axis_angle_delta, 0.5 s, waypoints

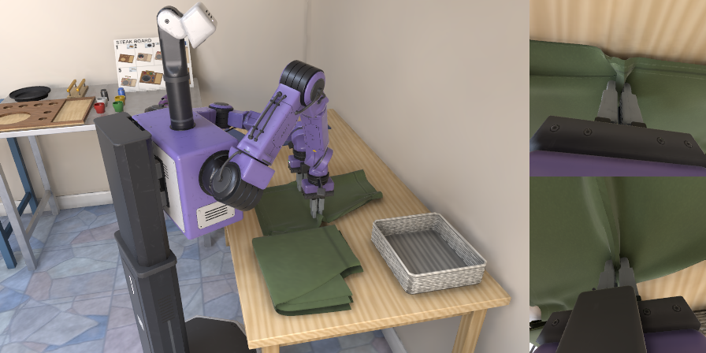R 427 -118 18, 1 0 -100, 92 -39 1, 10. L 495 45 17, 1 0 -100, 92 -39 1, 9. Base. Camera -350 -1013 815, 47 73 -49, 83 -55 -2

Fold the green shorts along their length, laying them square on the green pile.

right position: 0.2 0.2 1.6; rotation: -0.87 0.31 -0.39 0.6; gripper: 0.6
left position: 0.2 0.3 1.5; rotation: -0.12 0.76 0.64 0.6; gripper: 0.6
base: 0.0 0.0 0.0
